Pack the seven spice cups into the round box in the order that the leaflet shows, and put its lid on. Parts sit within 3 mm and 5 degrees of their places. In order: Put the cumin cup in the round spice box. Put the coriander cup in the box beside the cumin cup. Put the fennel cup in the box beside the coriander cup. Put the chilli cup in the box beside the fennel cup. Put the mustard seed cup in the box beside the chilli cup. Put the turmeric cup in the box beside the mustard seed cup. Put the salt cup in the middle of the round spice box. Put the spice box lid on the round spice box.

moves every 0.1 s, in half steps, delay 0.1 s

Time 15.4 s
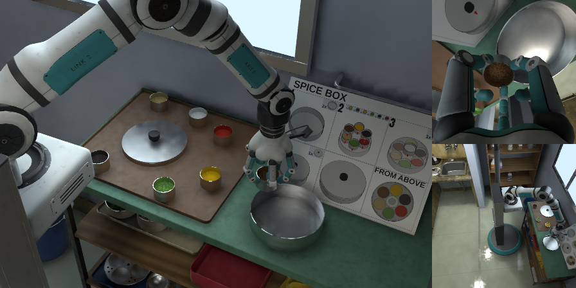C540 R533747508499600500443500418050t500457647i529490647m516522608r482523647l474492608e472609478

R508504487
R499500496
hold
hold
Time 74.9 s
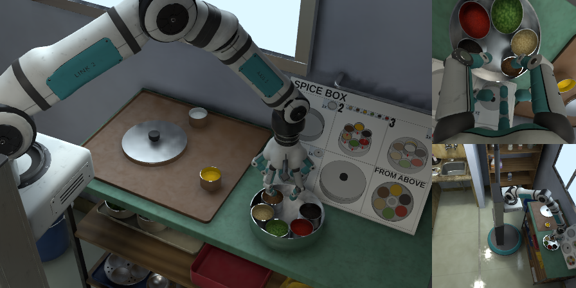C540 R539749506501600500447500585056t500453647i533489646m516522608r480528647l474492608e475612476

R409498543498480501500
R409498543500482500500
R409500543501482502500
R409502543501480502500
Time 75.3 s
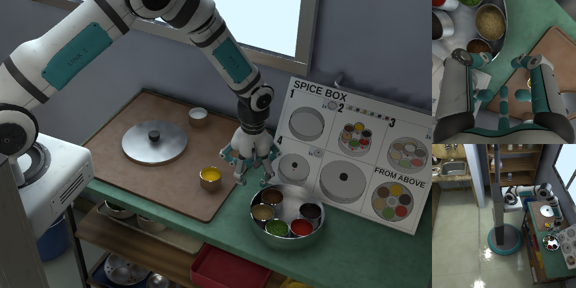C540 R519749516501600500435501576056t500453647i533489646m516522608r480528647l474492608e466604483

R410504542500480500500
R420512538500482500500
R431518533501486502500
R451522520501490502500
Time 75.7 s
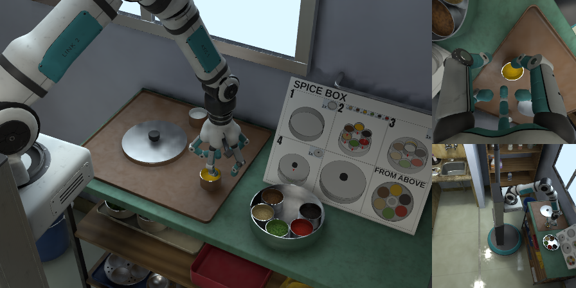C540 R500750525501600500425501566056t500453647i533489646m516522608r480528647l474492608e458601490

R473522510
R489514502
hold
hold
